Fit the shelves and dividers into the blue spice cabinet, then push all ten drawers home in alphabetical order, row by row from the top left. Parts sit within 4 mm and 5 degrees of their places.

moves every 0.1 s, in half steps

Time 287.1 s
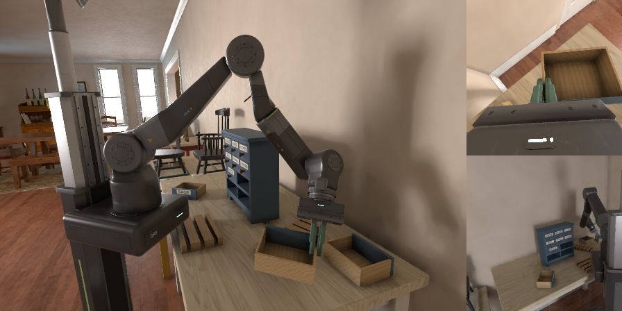C512 R545592389478582448404490525005e508471435

R498488540524434502500
R497490542526434502500
R497492544526434502500
R497494548526434500500
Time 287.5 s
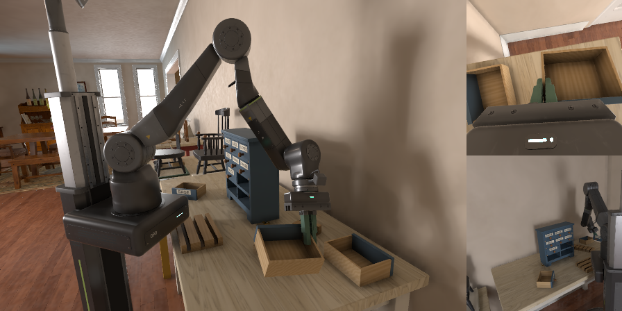C512 R544590399501591459404489474005e500460437

R496492552525434498500
R494492554523432495500
R491490555520432491500
R489490555516434488500
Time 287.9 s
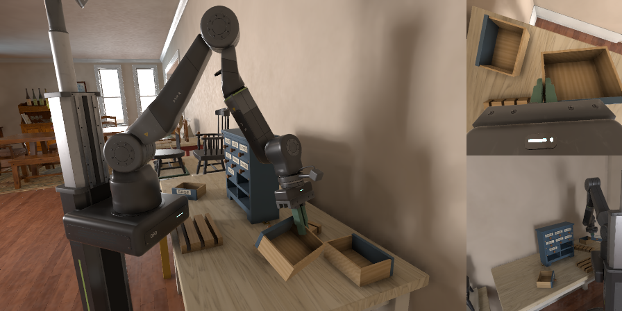C512 R543589411522595479429501429005e492453438

R488490549512446490500
R490490541508456489500
R490492537506460489500
R489492531504466490500
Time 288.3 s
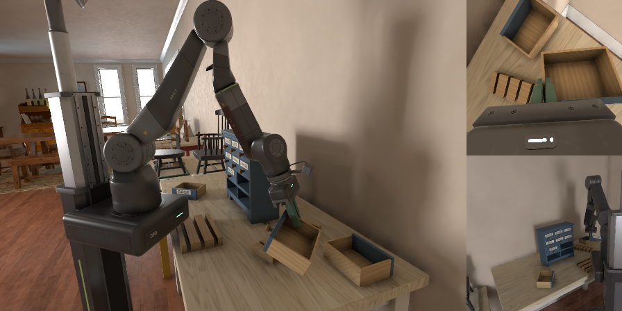C512 R542587419534594494457510410005e488449438

R488492526501472492500e488490514
R488492524501474492500e486488514
R489492529501472492500
R485492530501470492500
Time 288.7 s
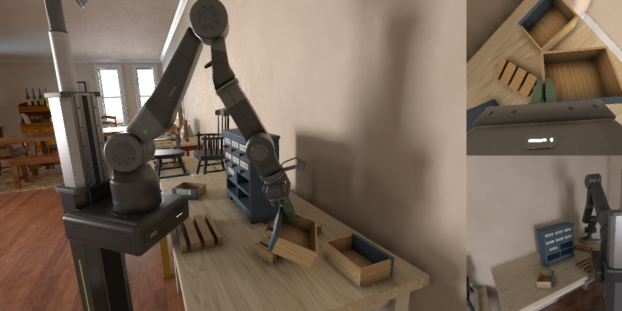C512 R540586425541591502476513404005e485446440

R483492532502470490500
R483490534502470488500
R481488533500468488500
R474490536498468488500
